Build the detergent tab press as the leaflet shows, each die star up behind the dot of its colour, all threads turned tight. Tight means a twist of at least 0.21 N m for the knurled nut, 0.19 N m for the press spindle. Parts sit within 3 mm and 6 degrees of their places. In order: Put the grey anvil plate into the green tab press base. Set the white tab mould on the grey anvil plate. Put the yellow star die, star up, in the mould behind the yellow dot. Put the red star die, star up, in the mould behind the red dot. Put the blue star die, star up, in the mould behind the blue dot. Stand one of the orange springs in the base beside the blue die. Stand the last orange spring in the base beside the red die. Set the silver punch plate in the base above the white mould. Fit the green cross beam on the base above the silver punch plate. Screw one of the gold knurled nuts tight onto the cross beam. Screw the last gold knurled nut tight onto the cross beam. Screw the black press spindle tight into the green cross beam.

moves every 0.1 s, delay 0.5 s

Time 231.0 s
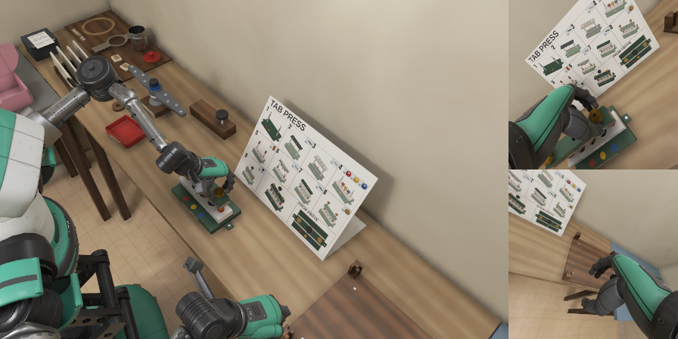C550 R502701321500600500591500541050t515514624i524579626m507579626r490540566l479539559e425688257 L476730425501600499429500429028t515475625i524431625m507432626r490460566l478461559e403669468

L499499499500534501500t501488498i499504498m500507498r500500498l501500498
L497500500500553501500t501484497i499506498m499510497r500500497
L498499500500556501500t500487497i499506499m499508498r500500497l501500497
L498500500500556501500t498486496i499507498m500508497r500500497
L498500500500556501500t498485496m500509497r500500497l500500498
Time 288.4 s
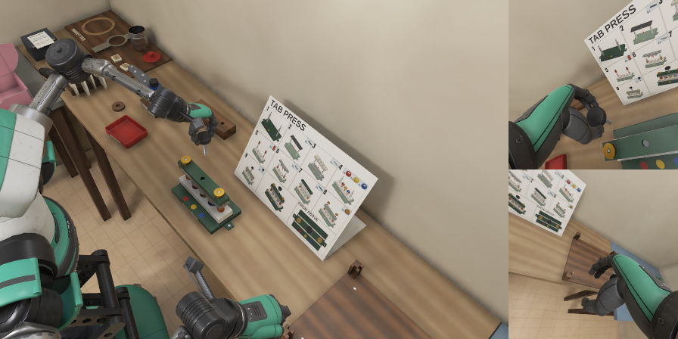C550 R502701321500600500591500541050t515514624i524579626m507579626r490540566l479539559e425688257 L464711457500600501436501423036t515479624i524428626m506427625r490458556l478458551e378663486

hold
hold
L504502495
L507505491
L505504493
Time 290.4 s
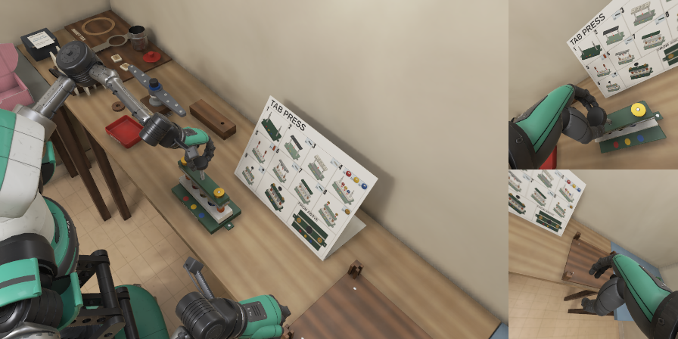C550 R502701321500600500591500541050t515514624i524579626m507579626r490540566l479539559e425688257 L463716441500600500435500424036t517480625i524429625m506428625r490458556l478458551e385662481

L500503500
hold
hold
L499502500500522500500
L499501500500545500500t502481495i499510498e466511523
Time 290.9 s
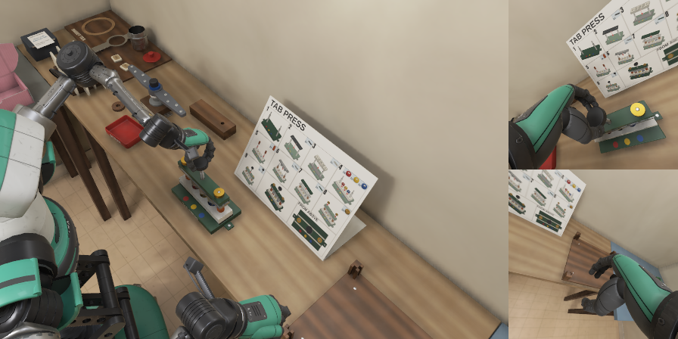C550 R502701321500600500591500541050t515514624i524579626m507579626r490540566l479539559e425688257 L463716441500600500435500424036t515479624i524429625m506428625r490458556l478458551e385663481

L498501500500554500500
L498502499500555500500
L499502499500553500500t500482496m500509498
L499502499500551500500t500483497
L499502499500550500500e496516506
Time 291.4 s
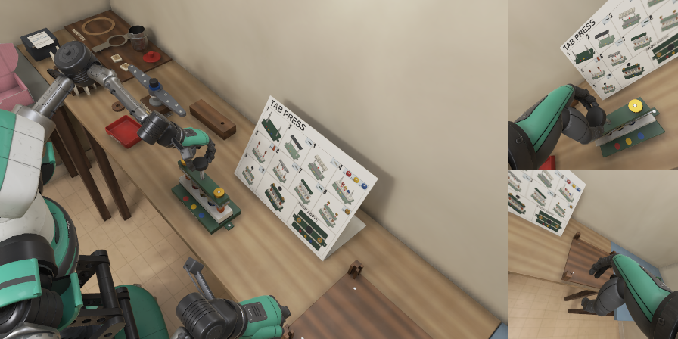C550 R502702321500600500591500541050t515514624i524579626m507579626r490540566l479539559e425688257 L463716441500600500415500448036t515480624i524429625m506428625r490458556l478458551e379665486

L499502499500550500500i499510498
L499501499499552501500
L499501499499554501500e526514493
L499501499500555501500
L499501499500555500500
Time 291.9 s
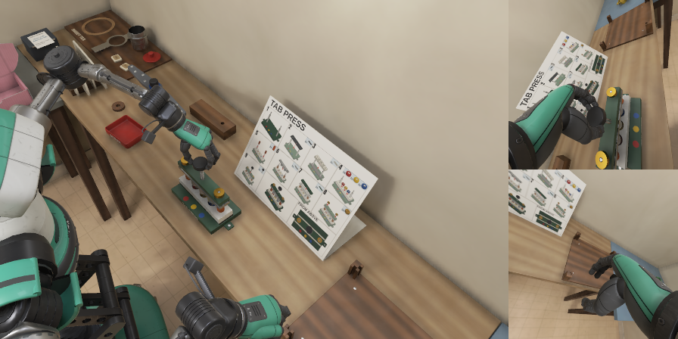C550 R502701321500600500591500541050t515514624i524579626m507579626r490540566l479539559e425688257 L463716441500600501408500540037t515480624i524428625m506428625r490458556l478458551e369675493

L499501499500555501500e543504476
L499501499500555501500
L499501499500555501500
L499501499500554501500e539496464
L499501499500541501500
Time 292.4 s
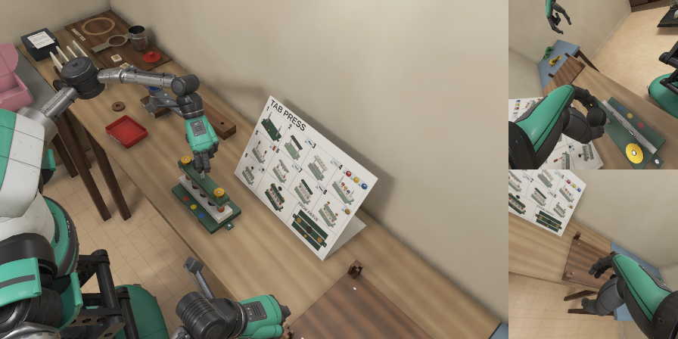C550 R502701321500600500591500541050t515514624i524579626m507579626r490540566l479539559e425688257 L463717441501600501481499598037t515480625i524429625m506428625r490458556l478458551e383682488

L499500499501520501500
Lt500481496i499508499m500506498
hold
L499501499500500500500t500482496i499507498
L500501500t500491499i499503499m500503499
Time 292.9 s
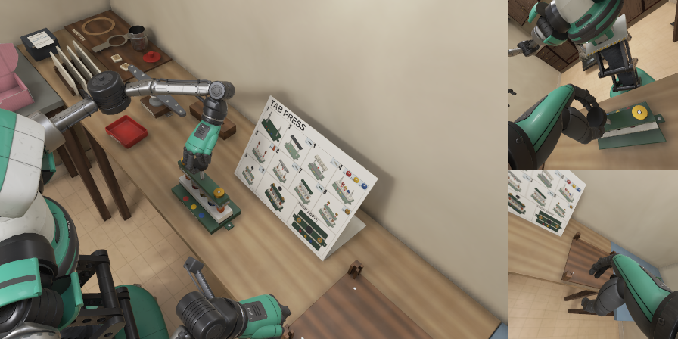C550 R502701321500600500591500541050t515514624i524579626m507579626r490540566l479539559e425688257 L463717441501600499567500574036t516481625i524429625m506429625r490458556l478458551e403681472

L501501500500501500500t501500500i500500499m500500501
L501501500t500501500i500499500m500499500
Lt500502500i500499500m500499500
L501501501500486500500t499502500i500498501m500498500
L500500501500463500500t500503500i500497500m500497500
L499500501500448500500t499504500i500493500m500494500r500502503l500501503e464501535
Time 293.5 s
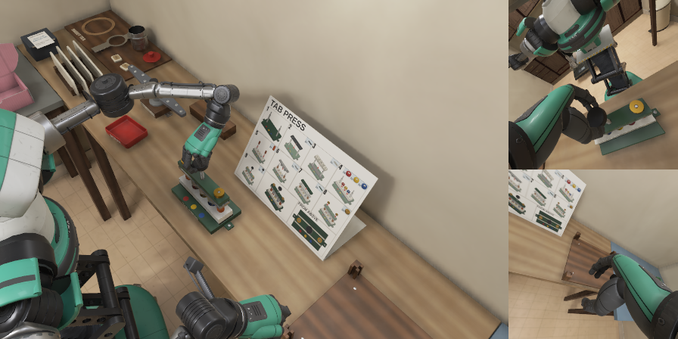C550 R502701321500600500591500541050t515514624i524579626m507579626r490540566l479539559e425688257 L463717441501600500571500571038t516481625i524429625m506428625r490458556l478458551e404681470

L498499501499444499500r500502506
L498499500499444499500t499501500i500497500r500502506l501503504
L499499499499444499500r500500502l501501504e453495527
L500499499499444499500r500500502l501501504
L500499499499445499500r500500502
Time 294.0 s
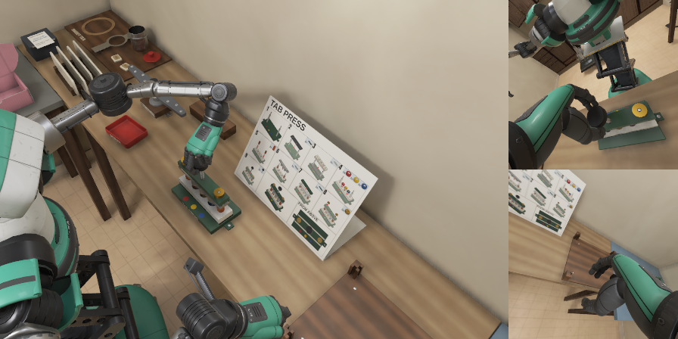C550 R502702321500600500591500541050t515514624i524579626m507579626r490540566l479539559e425688257 L464717441500600501543499590045t516485625i524425626m506425626r490458556l478459551e396682479

L499500500499447499500l500500502
L499499500500449499500r500500502e478482503
L499499499500451499500r500500502l500500501
L500499499500451499500
L500500499499451499500e509481492
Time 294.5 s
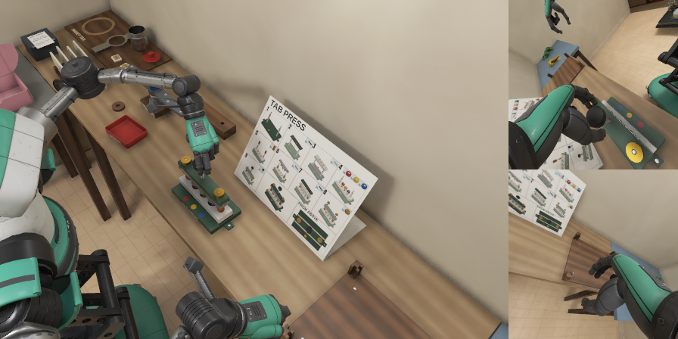C550 R502701321500600500591500541050t515514624i524579626m507579626r490540566l479539559e425688257 L463717441500600501445499583051t515487625i524420626m506421626r490460563l479461558e374679492

L501500500500448499500
L501500500500445500500t500497500i500503500m500503500
L501499499500444500500t500495500i500505500m500505500e540480474
L500499499500444500500t500495500i500505500m500505500
L500499500500443500500t500495500i500506500m500505500e542486466
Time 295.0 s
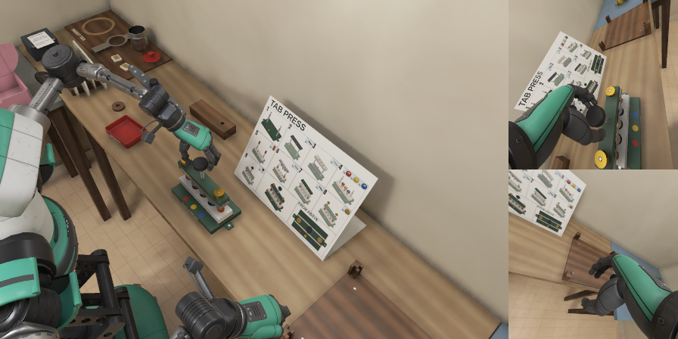C550 R502701321500600500591500541050t515514624i524579626m507579626r490540566l479539559e425688257 L463717441500600500400500505051t515486625i524420626m506421626r490460566l479461559e370669491

L500500500500443501500t499495500i500506500m500505500e539487463
L499500499500444502500t500499500i499501500m500501500e533477455
L499500498500447502500t501492498i499502499m500503498l500500499e525471451
L499499498501464501500t503486497i499505499m500506498r500500497l501500498
L499499499501486500500t503482496i499509498m500509497l501500497e506494486
